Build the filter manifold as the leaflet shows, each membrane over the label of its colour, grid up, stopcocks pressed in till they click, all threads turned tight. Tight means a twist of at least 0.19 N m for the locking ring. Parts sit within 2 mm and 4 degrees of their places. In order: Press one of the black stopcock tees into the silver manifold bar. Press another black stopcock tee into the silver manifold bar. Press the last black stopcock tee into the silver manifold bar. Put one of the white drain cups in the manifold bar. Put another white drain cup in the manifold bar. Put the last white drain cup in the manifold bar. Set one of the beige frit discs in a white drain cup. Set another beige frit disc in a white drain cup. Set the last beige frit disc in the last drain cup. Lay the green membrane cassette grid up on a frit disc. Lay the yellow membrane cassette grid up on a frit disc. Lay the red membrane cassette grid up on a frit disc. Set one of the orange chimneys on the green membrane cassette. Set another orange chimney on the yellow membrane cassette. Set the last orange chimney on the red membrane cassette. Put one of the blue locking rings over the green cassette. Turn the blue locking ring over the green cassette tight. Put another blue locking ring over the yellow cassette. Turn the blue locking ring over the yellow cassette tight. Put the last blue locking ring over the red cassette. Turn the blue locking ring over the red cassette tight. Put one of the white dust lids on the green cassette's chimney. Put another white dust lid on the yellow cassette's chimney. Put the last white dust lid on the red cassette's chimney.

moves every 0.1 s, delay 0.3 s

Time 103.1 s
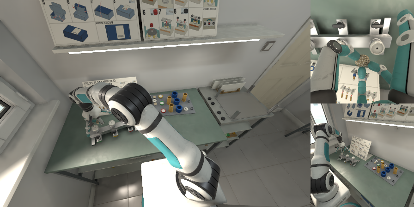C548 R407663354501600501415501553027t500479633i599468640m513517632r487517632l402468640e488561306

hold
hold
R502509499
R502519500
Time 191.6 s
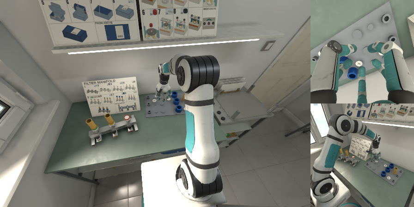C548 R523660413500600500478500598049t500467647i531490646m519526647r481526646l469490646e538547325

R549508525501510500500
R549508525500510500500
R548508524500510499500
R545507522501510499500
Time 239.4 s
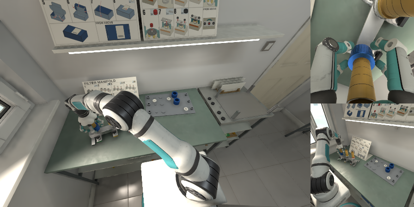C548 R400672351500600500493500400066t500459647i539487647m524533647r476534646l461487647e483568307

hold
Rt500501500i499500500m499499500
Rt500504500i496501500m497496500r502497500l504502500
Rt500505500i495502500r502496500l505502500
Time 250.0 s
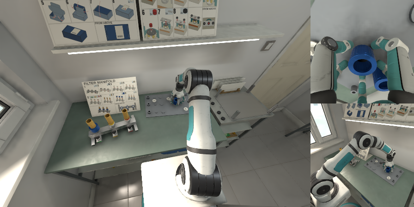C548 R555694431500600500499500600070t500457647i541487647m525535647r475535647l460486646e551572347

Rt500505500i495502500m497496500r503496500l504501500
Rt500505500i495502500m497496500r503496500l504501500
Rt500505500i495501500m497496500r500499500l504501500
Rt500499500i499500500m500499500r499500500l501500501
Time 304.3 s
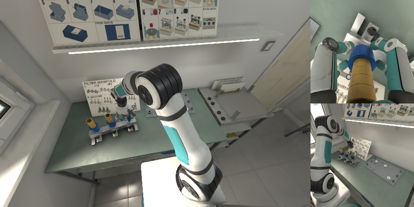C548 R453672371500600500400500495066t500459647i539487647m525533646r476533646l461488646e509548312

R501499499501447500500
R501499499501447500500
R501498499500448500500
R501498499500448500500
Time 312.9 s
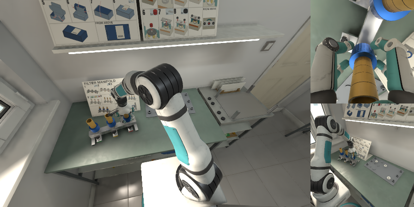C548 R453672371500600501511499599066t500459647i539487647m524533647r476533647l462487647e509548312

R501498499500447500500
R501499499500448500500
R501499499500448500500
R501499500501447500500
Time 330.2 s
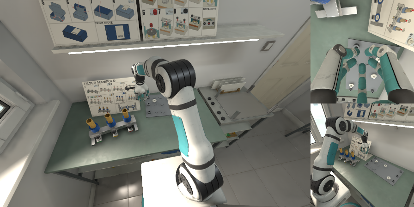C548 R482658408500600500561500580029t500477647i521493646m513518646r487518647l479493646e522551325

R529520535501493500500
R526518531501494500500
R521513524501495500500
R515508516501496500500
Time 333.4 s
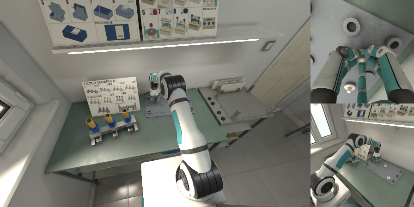C548 R503694436500600500543500590023t500482647i520494647m512516647r488516648l481493647e526581349

Rt500502498i494502498m496495498r504494497l505502498
Rm498497499
hold
Ri499501500
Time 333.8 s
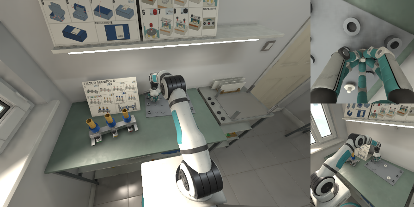C548 R503694436500600500543500590012t500486646i515495645m508512645r492511645l486495645e526581349

hold
hold
R501488499i498500499
R499478497500499500500l501500500
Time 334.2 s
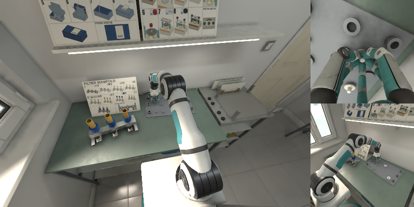C548 R503694436500600500543500590011t500486645i514495645m508512645r492510645l487496644e526581349

R492472491500497500500r501499499
R483472484500495500500
R473470478500493500500
R467470472500491500500
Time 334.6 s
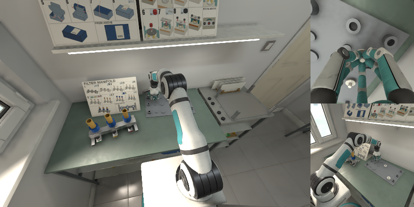C548 R502687434500600500541500591011t500486645i514495645m508512645r492510645l487496645e526577347

R464469469499490500500
R464470468499490500500
R463472468500489500500t500501500
R462474468500489501500
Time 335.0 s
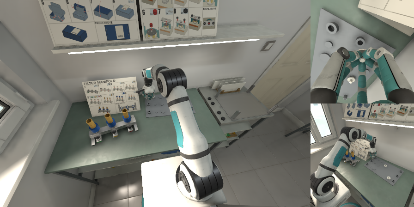C548 R488674423500600500529500596011t500486645i514495645m508512645r492510645l487496645e521565338

R461477467499489501500r501499500
R461480466499489500500m500498499
R460481465500489500500
R460481466500489500500
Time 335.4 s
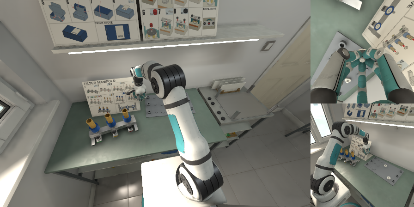C548 R473664412500600500516500599012t500486646i514495645m508511645r492510645l487496645e517558331

R460481466500488500500
R460482466499488501500
R461481465499489501500i498501499m500499500
R461481466500489500500
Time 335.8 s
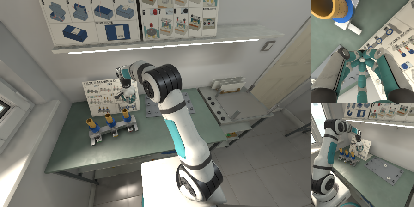C548 R453656395500600501496499600011t500486646i514495645m508511645r492510646l487496645e510553320

R460480466500489500500
R459481466500489501500m499499499
R460483465500488501500
R460485465500488500500
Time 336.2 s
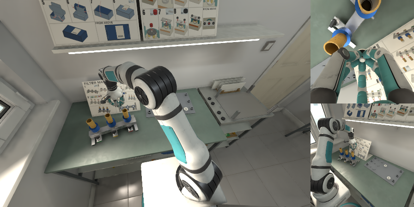C548 R436648381500600500479500598012t500486646i514495645m508511645r492510646l487496645e505551313

R459490464499488500500
R458495464499489500500l502500499
R460498466500489500500
R465499470500490501500
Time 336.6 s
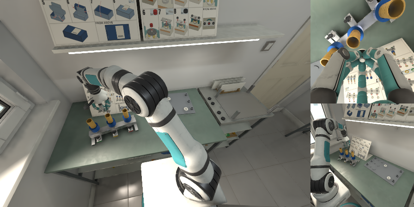C548 R420642367500600500464500593012t500486646i514495645m508512645r492510646l487496645e500552308

R474499476500492501500l501501499
R483499484500495501500
R492498491500497501500
hold
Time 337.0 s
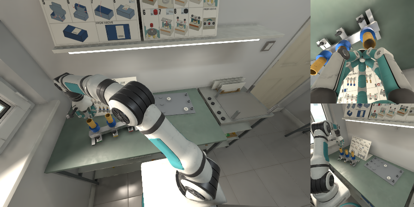C548 R403642354500600500450500587012t500486646i514495645m508512645r492510646l488495645e491557305

hold
R501499500
hold
R501500499i497500499
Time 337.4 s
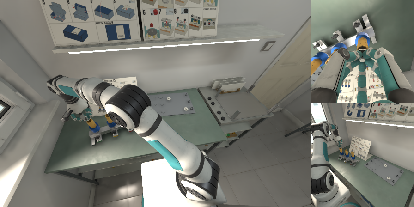C548 R400642351500600500447500585012t500486646i514495645m508512645r492510646l488496644e489559303

R501505500
R501510500l501500500
R501511500
R501508500m500499500
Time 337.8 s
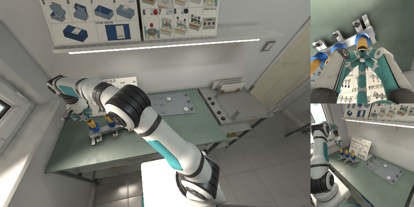C548 R400642351500600500447500585012t500486646i514495645m508512645r492510646l488496644e489559303

R502507499
R502507499
R501503499500500499500
hold
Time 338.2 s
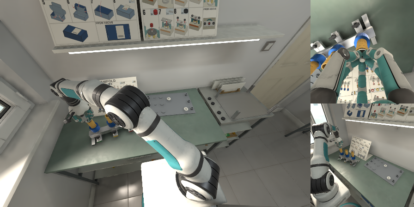C548 R399647351500600500447500585012t500486646i514495645m508512645r492510646l487496645e488560304

hold
Rm499498499r502499499l502501499
hold
Ri498501498
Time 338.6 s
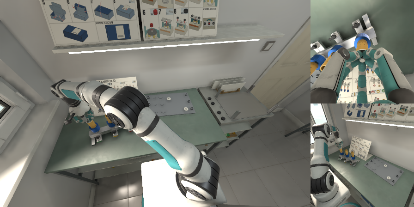C548 R399648351501600500447500585012t500486646i514495645m508512645r492510646l488496645e487561304

Ri498501499r501499499l501500499
Ri499500500m500499500l501500500
Rt500499500i500500501m500501500r499500500l499500500
Ri501500500r499501500
Rt500499500m501501500l499500500
Rt500498500i502499500m501501500r499502500l498499500
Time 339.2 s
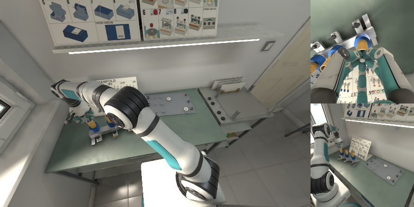C548 R399648351501600500447500585012t500486646i514495645m508511645r493510645l488496645e487561304

Rt500496500i503499500m502503500r498503500l497499500
Rt500494500i504499500m502503500r498504500l496499500
Rt500495500i503499500r498503500
Rt500498500i501499500
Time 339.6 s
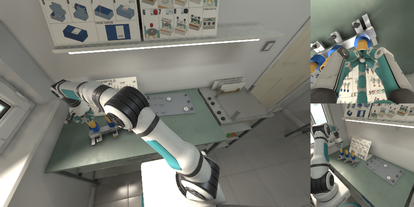C548 R399648351501600500447500585015t500484646i515494646m509513645r491512646l486495645e487561304

R502497499t500499500i502499500m502502500r498503500l498499500
R502489499t500495501i506499501m504505501r496506501l494498501
R502480499t500491501i509498501m506508501r494508501l490497502
R505476501t500489501i511497501m507510501r493510501l488496502
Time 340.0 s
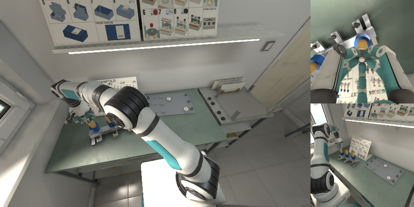C548 R399648351501600500447500585023t500479646i518493645m511515645r489515645l483494645e487561304

R510478505500501500500t500492500i509497500r494508500l490497501
R520486512500503500500m504505500r496505500
R530496518500503500500i503499500
R540502524500504500500
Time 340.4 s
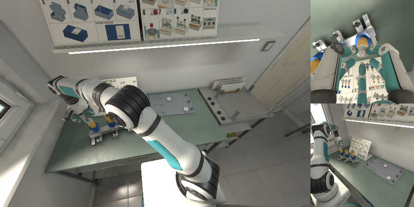C548 R400642351501600500447500585041t500471647i526491646m516522646r484523646l474492646e488559304

R546505528500505500500
R548505529500505500500
R548505529500505500500
R547505529500505500500
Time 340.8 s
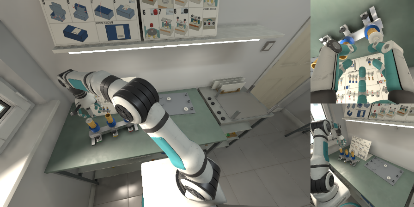C548 R412639359500600500451500587052t500466646i532489646m520527646r480527646l468490647e496554305

R547505529500505500500
R548506529501505500500
R548506529501505499500
R548508529500505499500
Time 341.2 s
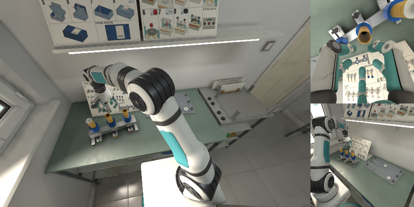C548 R432642372500600499458501591052t500466646i532489646m520527646r480528646l468490647e505548308

R547511529500505500500
R546514529501505500500
R546515528501504500500
R546515528500504500500
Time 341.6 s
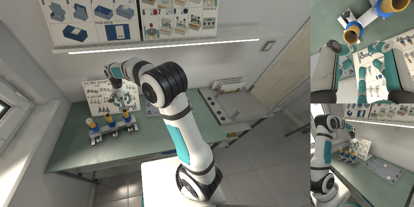C548 R452646385500600500465501594052t500466646i532489646m520527646r480528646l468490647e513546312

R546515528500505499500
R546516528500505499500
R545516528501505500500
R546516528501505500500
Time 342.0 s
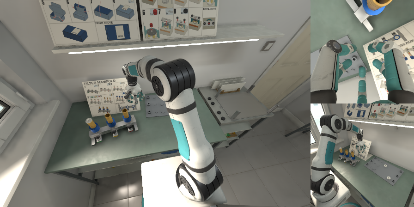C548 R471652398500600500471500596052t500466646i532489646m520527646r480528646l468490647e519547318

R546515528501505500500
R546515528500504500500
R545515528500505500500
R546516528501505499500
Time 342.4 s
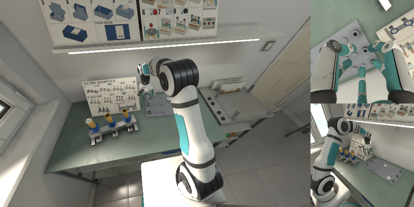C548 R491660411500600500478500598052t500466646i532489646m520527646r480528646l468490647e525551326

R546516528501505499500
R546515528500505500500
R545515528500504500500
R543515527501504500500
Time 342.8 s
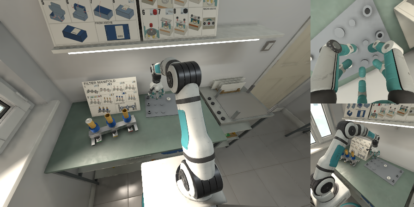C548 R510667423500600500485500599052t500466646i532489646m520527646r480528646l468490647e532558335

R539513523501504500500
R530509518501503500500
R520506512501502500500
R510503505
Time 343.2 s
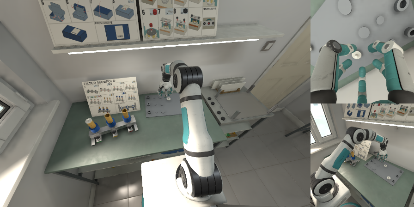C548 R529674436500600499492501600052t500466646i532489646m520527646r480528646l468490647e539568344

hold
hold
hold
hold
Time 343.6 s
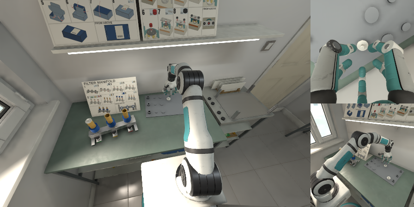C548 R538678442500600500495500600052t500466646i532489646m520527646r480528646l468490647e543574348

R500510499
R500523499500500499500
R500534499
R500536500
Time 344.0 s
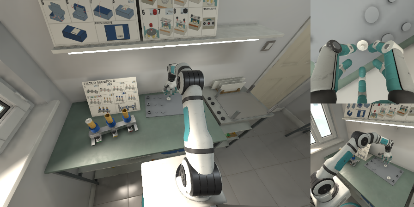C548 R538677442500600500495500600052t500466646i532489646m520527646r480528646l468490647e543574348

R501531499
R501522499
R501510499
R500502498
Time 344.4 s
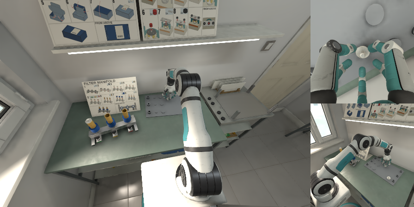C548 R538692442501600500495500600052t500466646i532489646m520527646r480528646l468490647e542582352

hold
R500499499t500501500i499501500m499499500r501499500l502500500
Rt500505500i496502500m497497500r502496500l505501500
hold
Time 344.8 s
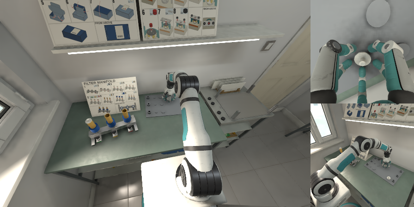C548 R538697442501600500495500600052t500466646i532489646m520527646r480528646l468490647e542584353

Rt500505500i496501500m497497500r503496500l505502500
R501499499t500505500i496501500m498496500r503497500l505502500
Rt500505500i496501500m498496500r503497500l505502500
Rt500505500i496501500m498496500r503496500l505502500
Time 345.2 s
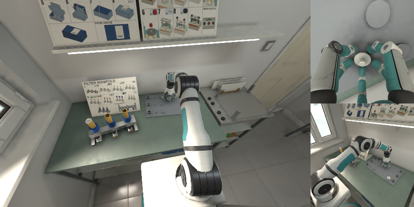C548 R538697442501600500495500600045t500470646i529491646m518525646r481525646l472490647e542584353

Rt500501500i496501500m500501500l503501500
Rt500502499i498501499m498498499r501498499l503501499
Rt500505498i494502497m495494497r504495497l507502497
Rl507502496
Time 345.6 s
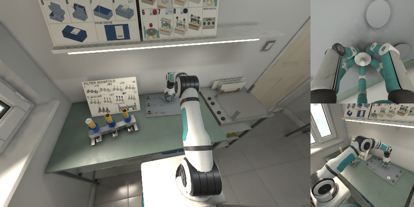C548 R538697442501600500495500600037t500475647i526492647m516522647r484522647l476492647e542584353

Rt500504498
Rm497494498
hold
Rl506502498
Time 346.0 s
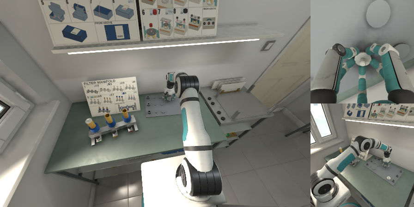C548 R538697442501600500495500600035t500476647i525492646m516522647r485521646l477492647e542584353

R500497499
R500489499
R498481498
R492476493500498500500
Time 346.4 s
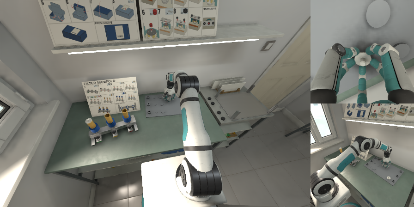C548 R538697442501600500495500600035t500476646i525492646m516522647r485521646l477492647e542583353

R484476487500496500500
R474476480500494500500
R466478474499492500500
R461478471499491500500
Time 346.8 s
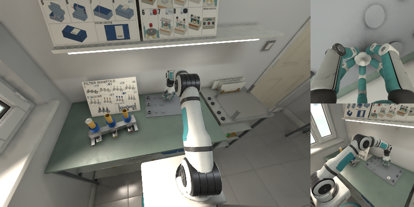C548 R535689440501600500493500600035t500476646i525492646m516521647r485521646l477492647e541576349

R460478471500491500500
R461477471500491501500
R461478470499491501500
R461478470499491500500
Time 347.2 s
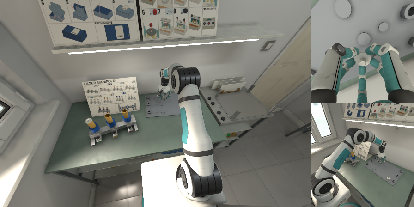C548 R520680429501600500482500598035t500476646i525492646m516521647r485521646l477492647e534564341

R461478471499491500500
R461477471500491500500
R461477471500491501500
R461477471500491501500
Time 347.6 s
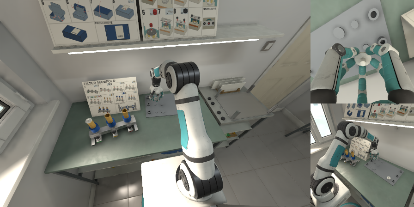C548 R505671418501600500470500595035t500476646i525492646m516521647r485521646l477492647e529557333

R461478471499491500500
R461478471499491500500
R462478471499491501500
R462477471500491501500
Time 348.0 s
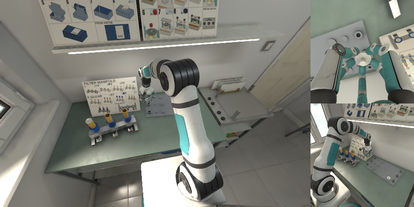C548 R488662406501600501457500590035t500476646i525492646m516521647r485521646l477492647e524550324

R461478471500491500500
R461479470500491500500
R460481470499491500500
R460486470499491501500
